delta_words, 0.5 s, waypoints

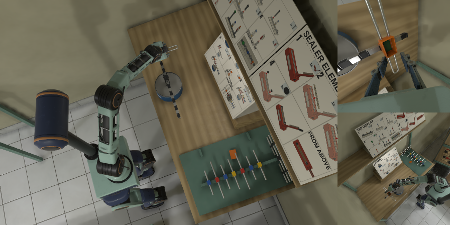R -202 1590 902, 13 83 53, -29 -48 83, 48. Base. Camera 1782, -11 94 31, 99 11 0

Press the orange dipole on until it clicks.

R left 2 up 5 near 2 tipnear 20 cw 3 tipright 10 B500500500
